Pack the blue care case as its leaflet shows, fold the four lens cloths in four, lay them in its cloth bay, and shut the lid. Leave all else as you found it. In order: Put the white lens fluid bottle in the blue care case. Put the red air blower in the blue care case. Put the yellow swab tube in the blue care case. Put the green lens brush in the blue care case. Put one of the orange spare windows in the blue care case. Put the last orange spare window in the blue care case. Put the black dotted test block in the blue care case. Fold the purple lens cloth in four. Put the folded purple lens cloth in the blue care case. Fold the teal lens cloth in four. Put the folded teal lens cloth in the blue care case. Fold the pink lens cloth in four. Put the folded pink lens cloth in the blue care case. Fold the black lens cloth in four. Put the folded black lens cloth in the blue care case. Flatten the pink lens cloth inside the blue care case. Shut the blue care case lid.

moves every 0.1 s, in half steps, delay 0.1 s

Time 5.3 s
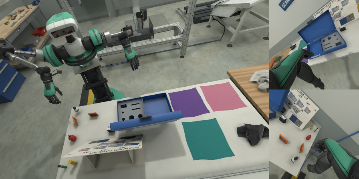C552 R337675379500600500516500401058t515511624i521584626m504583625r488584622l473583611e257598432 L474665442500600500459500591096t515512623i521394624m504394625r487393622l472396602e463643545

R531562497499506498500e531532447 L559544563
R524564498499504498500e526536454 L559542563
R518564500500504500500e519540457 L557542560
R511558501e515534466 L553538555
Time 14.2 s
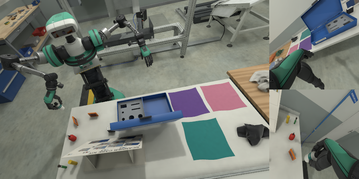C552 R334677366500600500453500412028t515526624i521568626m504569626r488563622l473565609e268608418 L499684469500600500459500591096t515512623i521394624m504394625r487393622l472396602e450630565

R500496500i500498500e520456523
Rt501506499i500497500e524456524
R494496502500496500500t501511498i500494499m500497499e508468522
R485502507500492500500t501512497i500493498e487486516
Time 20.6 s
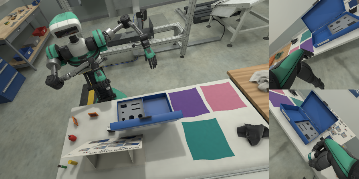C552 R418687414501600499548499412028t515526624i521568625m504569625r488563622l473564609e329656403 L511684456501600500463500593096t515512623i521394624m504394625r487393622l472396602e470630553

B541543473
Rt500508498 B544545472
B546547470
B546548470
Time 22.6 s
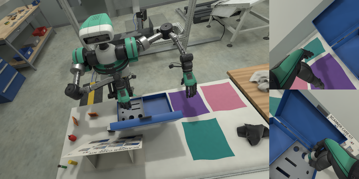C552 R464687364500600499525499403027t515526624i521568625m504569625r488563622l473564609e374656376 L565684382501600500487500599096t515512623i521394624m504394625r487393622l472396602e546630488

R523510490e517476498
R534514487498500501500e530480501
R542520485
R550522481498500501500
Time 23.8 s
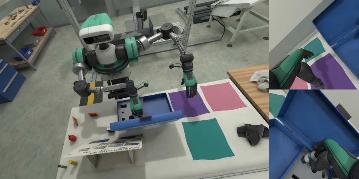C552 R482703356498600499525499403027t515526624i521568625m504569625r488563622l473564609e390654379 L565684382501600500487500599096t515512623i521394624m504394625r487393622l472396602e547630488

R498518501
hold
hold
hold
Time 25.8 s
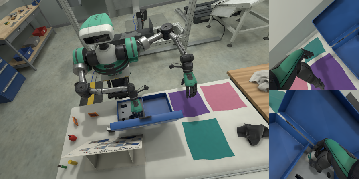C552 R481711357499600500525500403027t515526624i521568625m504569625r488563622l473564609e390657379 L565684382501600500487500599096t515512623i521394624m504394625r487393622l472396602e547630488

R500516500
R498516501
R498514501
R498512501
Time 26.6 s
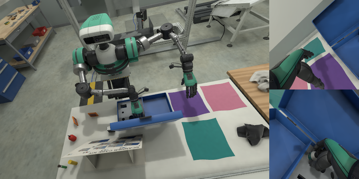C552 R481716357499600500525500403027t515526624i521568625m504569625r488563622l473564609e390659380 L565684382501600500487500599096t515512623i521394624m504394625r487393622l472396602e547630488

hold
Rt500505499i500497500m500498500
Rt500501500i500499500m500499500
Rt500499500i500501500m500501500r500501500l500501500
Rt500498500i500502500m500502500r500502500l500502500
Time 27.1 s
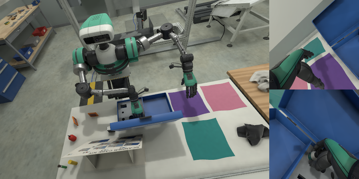C552 R481716357499600500525500403029t515525624i521569626m504569625r488563622l473564609e390659380 L565684382501600500487500599096t515512623i521394624m504394625r487393622l472396602e547630488

Rt500498500i500503500m500503500r500503500l500503500
Rt500497500i500503500m500503500r500504500l500504500
Rt500494500i500505500m500505500r500510500l500511500
Rr500511500l500512500
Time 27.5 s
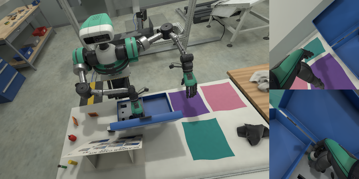C552 R481715357499600499525500403035t515522624i521572626m504573625r488567622l473568609e390659380 L565684382501600500487500599096t515512623i521394624m504394625r487393622l472396602e547630488

Rt500496500
Rm500503500
hold
Rm500503500
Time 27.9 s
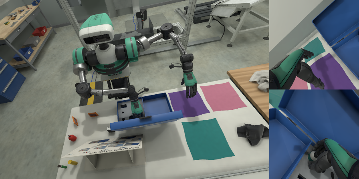C552 R481715357499600499525500403043t515517624i521576626m504575625r488577622l473579609e390659380 L565684382501600500487500599096t515512623i521394624m504394625r487393622l472396602e547630488

Rm500504500
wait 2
R499488498m501504501
R500472497m501504501
R502454499
R498442501m500499500
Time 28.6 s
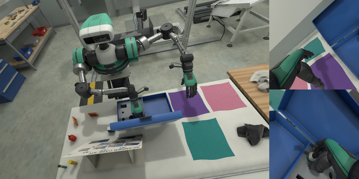C552 R481711357499600499525500403045t515517624i521576626m505579626r488577622l473579609e389656379 L565684382501600500487500599096t515512623i521394624m504394625r487393622l472396602e547630488

R493430501m499498500e492474494
R480430499e482476492
R455448494500502500500
R434470491500506500500
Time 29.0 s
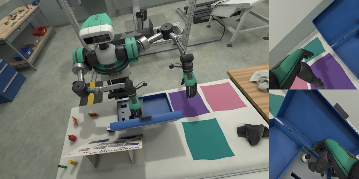C552 R477698356499600499525499403044t515517624i521576626m504577625r488577622l473579609e385651377 L565684382500600500487500599096t515512623i521394624m504394625r487393622l472396602e547630488

R447488493
R477496498
hold
R503500500501500502500
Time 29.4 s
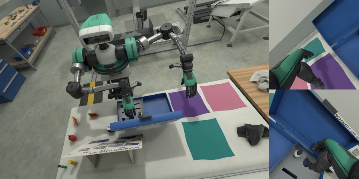C552 R470696355499600499522499403044t515517624i521576626m504577625r488577622l473579609e379651376 L565684382501600500487500599096t515512623i521394624m504394625r487393622l472396602e546630488

hold
hold
R459498496500502500500t500498500i500503500m500502500r500503500l500502500
R420496490500506500500t500492500i500509500m500508500r500508500l500508500
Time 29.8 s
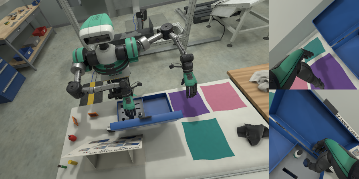C552 R468696355498600500522500402045t515517624i521576626m504577625r488577622l473579609e377651376 L565684382500600500487500599096t515512623i521394624m504394625r487393622l472396602e547630488

R396494487502508499500
R396494487502506499500
R399494487500506500500e405504513
R402494487500508500500e408506519
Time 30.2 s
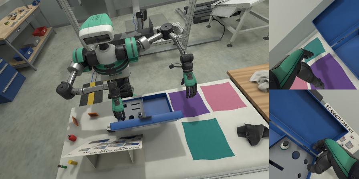C552 R447695352500600499517500402060t515510624i521584626m504584625r488584622l473587609e357650377 L565684382500600500487500599096t515512623i521394624m504394625r487393622l472396602e547630488

R400494488501508502500
R399496487501506502500
R399494487500506500500
R399496487502508499500
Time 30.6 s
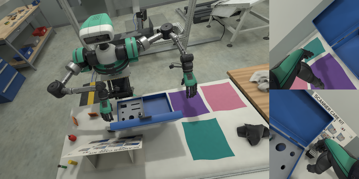C552 R427694349500600499512499401060t515510624i521585626m504585625r488584622l473587609e338650383 L565684382500600500487500599096t515512623i521394624m504394625r487393622l472396602e547630488

R399496487503508500500
R400494485501508502500
R402494484500506500500
R402496481500506500500
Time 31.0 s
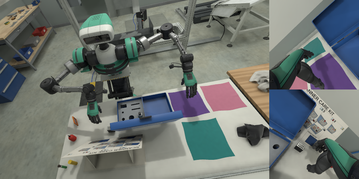C552 R407693346500600500507500400060t515510624i521585626m504585625r488584622l473587609e322649394 L565684382500600500487500599096t515512623i521394624m504394625r487393622l472396602e547630488

R403500476500508500500
R404500472500508500500
R406502467500508500500
R408502463501508502500
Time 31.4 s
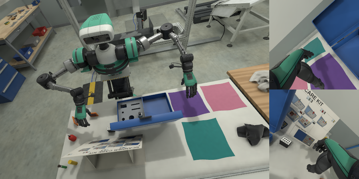C552 R387693340500600500502500400060t515510624i521585626m504585625r488584622l473587609e310649406 L565684382500600500487500599096t515512623i521394624m504394625r487393622l472396602e547630488

R408504458501508502500
R410506456500508500500
R411508455500506500500
R414508455498506501500
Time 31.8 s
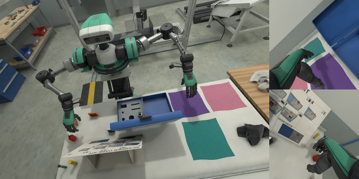C552 R369694331500600501497501400060t515510624i521585626m504585625r488584622l473587609e306648413 L565684382500600500487500599096t515512623i521394624m504394625r487393622l472396602e547630488

R421506457498508501500
R429506461
R444510469500506500500
R458518478
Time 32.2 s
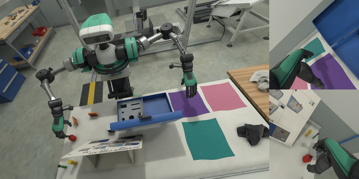C552 R355696323500600501493501400060t515510624i521585626m504585625r488584622l473587609e304648416 L565684382501600500487500599096t515512623i521394624m504394625r487393622l472396602e547630488

R477526488
R490530495
R497528500
R500522500
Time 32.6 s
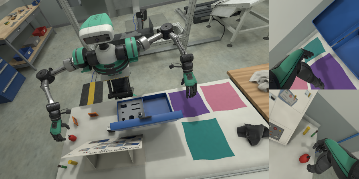C552 R351702321500600501492501400060t515510624i521585626m504585625r488584622l473587609e304650416 L565684382501600500487500599096t515512623i521394624m504394625r487393622l472396602e547630488

R500512500
hold
hold
hold
R500514497
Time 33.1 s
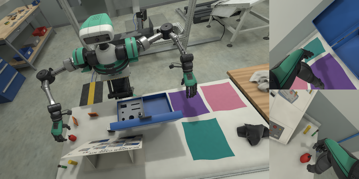C552 R351703321500600501492501400060t515510624i521585626m504585625r488584622l473587609e304650416 L565684382501600500487500599096t515512623i521394624m504394625r487393622l472396602e547630488

R503528495
R502542496
R500544497
R499544498
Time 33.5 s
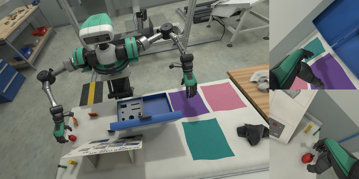C552 R352711320500600501492501400060t515510624i521585626m504585625r488584622l473587609e305652415 L565684382501600500487500599096t515512623i521394624m504394625r487393622l472396602e547630488

R500540500498500501500e503504495
R500532500e502500496
R500520500
R498512501
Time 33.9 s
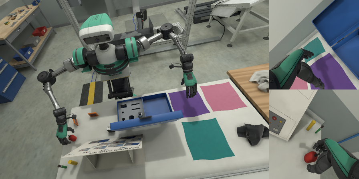C552 R352718320500600500492500400060t515510624i521585626m504585625r488584622l473587609e306652414 L565684382501600500487500599096t515512623i521394624m504394625r487393622l472396602e547630488

hold
R500500500
hold
Rt500504500i500498500m500497500r500497500l500497500
Rt500510500i500492500m500491500r500492500l500492500
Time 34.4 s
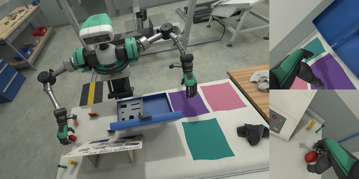C552 R352718320500600500492500400059t515510624i521584626m504584625r488584622l473586609e306653414 L565684382501600500487500599096t515512623i521394624m504394625r487393622l472396602e547630488

Rt500513500i500489500m500488500r500488500l500489500
Ri500489500m500489500r500490500l500490500
Rt500503500i500498500m500499500l500495500
Rt501507499i500496499m500498499r500495500l500495500
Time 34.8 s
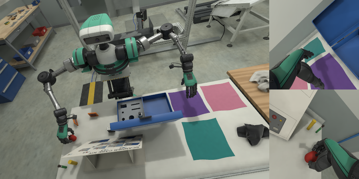C552 R352718320500600500492500400036t515522624i521573626m504573626r488572622l473574609e306653414 L565684382501600500487500599096t515512623i521394624m504394625r487393622l472396602e547630488

hold
Rt500507498i500496499m500496499r500497500l500496500
Rt500507499i499496500r500498500
hold
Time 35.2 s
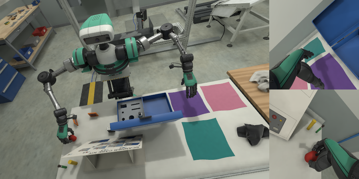C552 R352718320500600500492500400033t515524624i521572625m504572625r488568622l472570609e306653414 L565684382501600500487500599096t515512623i521394624m504394625r487393622l472396602e547630488

Ri500495499r500499500l500499500
Rt500507499m501496500r500498500l500498500
Rt500506499
R500498500t500505499i500497500
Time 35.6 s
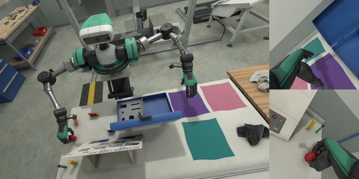C552 R352718320500600500492500400032t515524624i521571625m504571626r488566622l472568609e306653414 L565684382501600500487500599096t515512623i521394624m504394625r487393622l472396602e547630488

R500488503t500503499i500498500m500498499
R498476504
R500458506t500502500i500499500
R501446507t500502500m500499500
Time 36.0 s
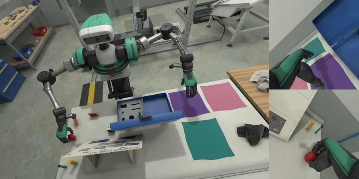C552 R352714321500600500492500400032t515524624i521571625m504571625r488565622l472567609e305652415 L565684382501600500487500599096t515512623i521394624m504394625r487393622l472396602e547630488

R506436510
R516434515
R534442521502498499500t500502500
R552456527502496499500t500501500
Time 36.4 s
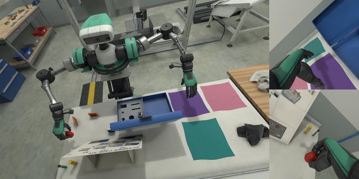C552 R355701324500600500492500400033t515523624i521571626m504571626r488565622l472567609e304649416 L565684382501600500487500599096t515512623i521394624m504394625r487393622l472396602e547630488

R570472532500494500500i499500500
R581482536500492500500
R587486536500492500500
R585488535500492500500i500499500
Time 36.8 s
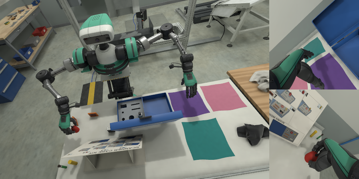C552 R370697331500600500497500400034t515523625i521572626m504571626r488565622l472567609e306649413 L565684382501600500487500599096t515512623i521394624m504394625r487393622l472396602e547630488

R587488536500492500500
R587488536502492499500e527498461
R587490536502492499500e532496457
R587490533500492500500e536496453
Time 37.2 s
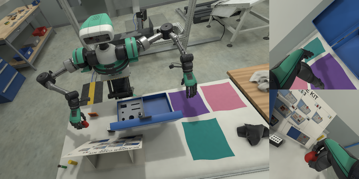C552 R388694339500600500502500400034t515523625i521571626m504571626r488565622l472567609e311649405 L565684382501600500487500599096t515512623i521394624m504394625r487393622l472396602e547630488

R587494531500492500500
R589492526500492500500
R590494525502492499500
R592496524502494499500
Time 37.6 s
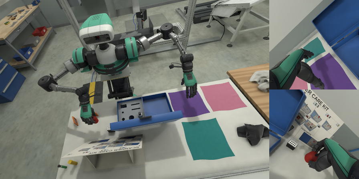C552 R405693345500600500508500400034t515523625i521571626m504571626r488565622l472567609e321650394 L565684382501600500487500599096t515512623i521394624m504394625r487393622l472396602e547630488

R591496520500494500500
R592498518500494500500
R592498515500494500500
R594500514500494500500
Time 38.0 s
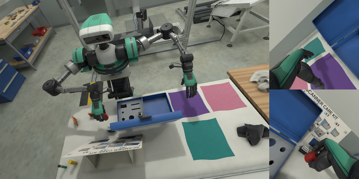C552 R424693349500600501512501401034t515523625i521571626m504571626r488565622l472567609e336650384 L565684382501600500487500599096t515512623i521394624m504394625r487393622l472396602e547630488

R593500513499494498500
R593500513499494498500
R593498513500494500500
R593500513500494500500
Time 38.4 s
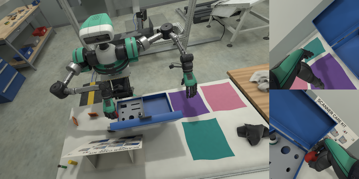C552 R443693351500600500516500401034t515523625i521571626m504571626r488565622l472567609e353650378 L565684382501600500487500599096t515512623i521394624m504394625r487393622l472396602e547630488

R591500514499494498500
R586504513499494498500
R567514511499494498500
R548526506
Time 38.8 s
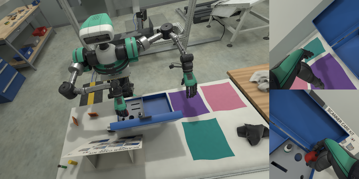C552 R460694354500600500520500402034t515523625i521571626m504571626r488565622l472567609e369650376 L565684382501600500487500599096t515512623i521394624m504394625r487393622l472396602e547630488

R527538503500498500500
R513544502
R503542500
R500536500
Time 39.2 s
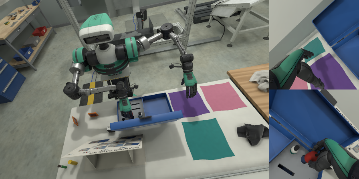C552 R464702355500600500521501402034t515523625i521571626m504571626r488565622l472567609e373654376 L565684382501600500487500599096t515512623i521394624m504394625r487393622l472396602e547630488

R498526501
R498518501
R498510501
hold
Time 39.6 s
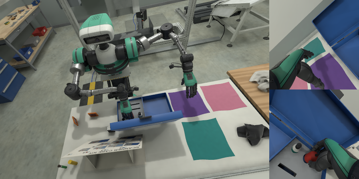C552 R464707355500600500521500402034t515523625i521571626m504571626r488565622l472567609e373656376 L565684382501600500487500599096t515512623i521394624m504394625r487393622l472396602e547630488

hold
hold
R500502500497500500500
R502504499494500502500
R502506499
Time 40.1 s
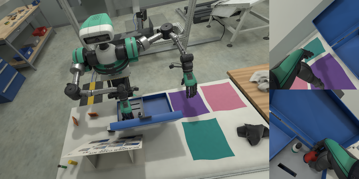C552 R464707355499600499521499402034t515522625i521571626m504571626r488565622l472567609e373656376 L565684382501600500487500599096t515512623i521394624m504394625r487393622l472396602e547630488

R500504500
R498506501
R497506500
R499508498
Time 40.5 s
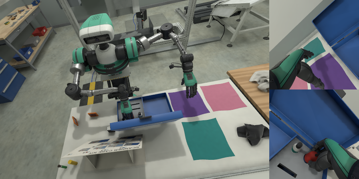C552 R464709355499600498521498402034t515522625i521571626m504571626r488565622l472567609e373656376 L565684382501600500487500599096t515512623i521394624m504394625r487393622l472396602e547630488

R500508500
R501510502
R500512500
R500516500
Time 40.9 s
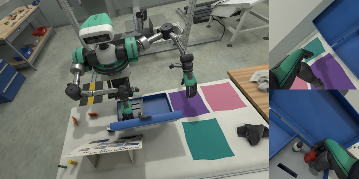C552 R464711355499600498521498402034t515522625i521571626m504571626r488565622l472567609e373657377 L565684382501600500487500599096t515512623i521394624m504394625r487393622l472396602e547630488

R498516501
R498516501
R500516500
R500514500
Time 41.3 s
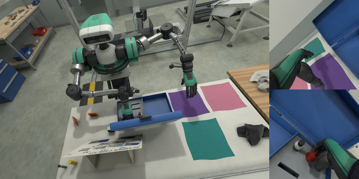C552 R464714355499600498521498402034t515522625i521571626m504571626r488565622l472567609e373658377 L565684382501600500487500599096t515512623i521394624m504394625r487393622l472396602e547630488

R500512500
R499508498
R499506498
hold
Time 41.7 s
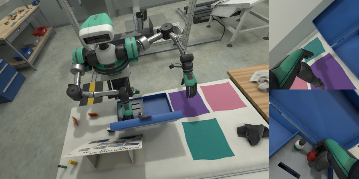C552 R464717354499600498521498402034t515522625i521571626m504571626r488565622l472567609e374659377 L565684382501600500487500599096t515512623i521394624m504394625r487393622l472396602e547630488

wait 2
Rt500501500m500499500
Rt500501500i500501500m500499500
Rt500499500m500501500r500501500l500501500
Rt500498500i500502500m500502500r500502500l500502500
